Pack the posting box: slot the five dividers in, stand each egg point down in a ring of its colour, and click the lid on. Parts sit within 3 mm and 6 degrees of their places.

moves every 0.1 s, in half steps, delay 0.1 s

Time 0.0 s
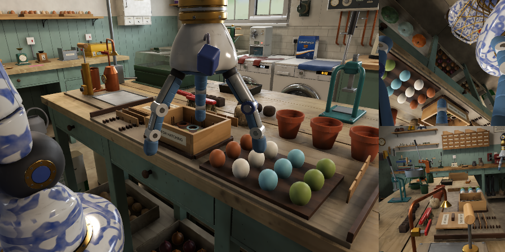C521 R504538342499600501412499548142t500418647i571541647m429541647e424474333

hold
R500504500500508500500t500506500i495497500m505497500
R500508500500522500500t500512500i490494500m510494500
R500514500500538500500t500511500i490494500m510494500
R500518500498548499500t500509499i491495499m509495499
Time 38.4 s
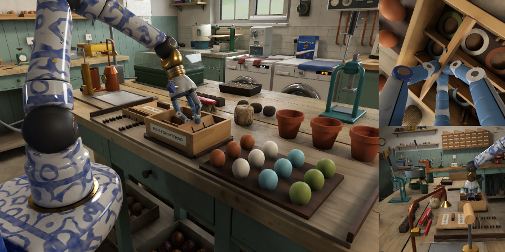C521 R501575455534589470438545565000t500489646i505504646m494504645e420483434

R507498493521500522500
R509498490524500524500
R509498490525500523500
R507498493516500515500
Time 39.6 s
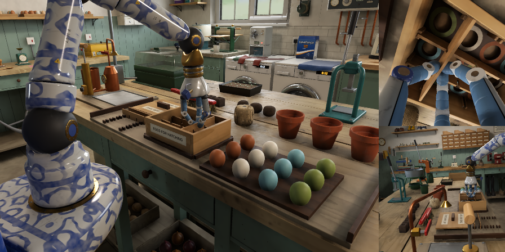C521 R503577453505600498431504572000t500489646i505504646m494504645e435479424

R500516500
R500512500
hold
hold
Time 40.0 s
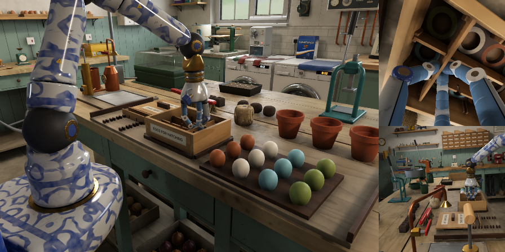C521 R503580453505600499431504572000t500489646i505504646m494504645e435479425

hold
Rt500506497i492495495m507495496
Rt500501500i499500500m501500500
Rt500499500i501500500m499500500
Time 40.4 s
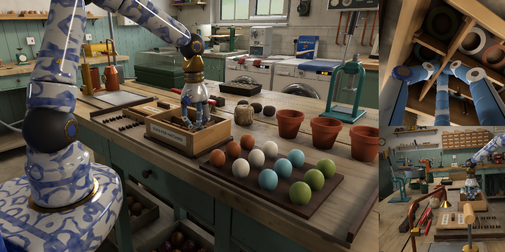C521 R503580453505600499431504572002t500488647i506505646m494505646e435479425

Rt500499500i501501500m499501500
Rt500498499i502501499m498500499
Rt500498499i502501499m498501499
Rt500497500i503501500m497501500
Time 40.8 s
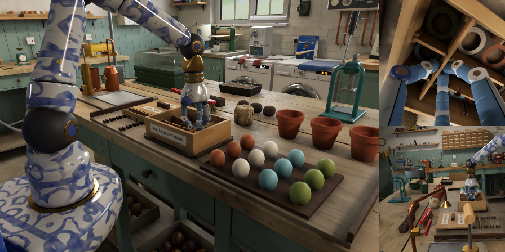C521 R503580453505600499431504572007t500486646i507506646m492506645e435479425

Rt500498500i503501500m498501500
Rt500501500i504501501
Rt500501500i504502501
R500494500
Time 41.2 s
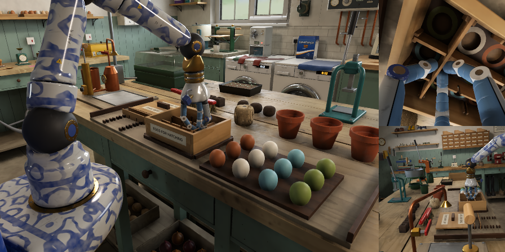C521 R503580453505600499431504572009t500485646i508506645m490507646e435479425

R500482500i504502501e491498498
R500474500i503501501
R500472500i502501501m498501501
R501478499t500499500m497501501
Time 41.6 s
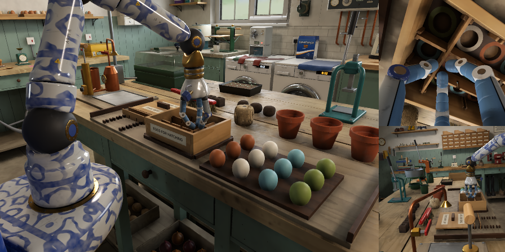C521 R503576453505600499431504572012t500485646i512508646m490507646e434479424

R500488500i501500500
Ri501500500
Rm499500500
hold
R491492508500506500500t500499500i502501500m498501500
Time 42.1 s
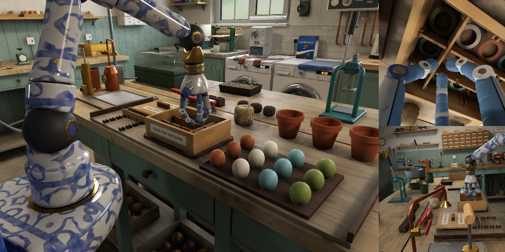C521 R503574453505600499431504572015t500484646i513508646m487508646e434478423

R474476523501516501500
R451468542503530500500i501500500
R430472563503548500500
R415484577503560503500
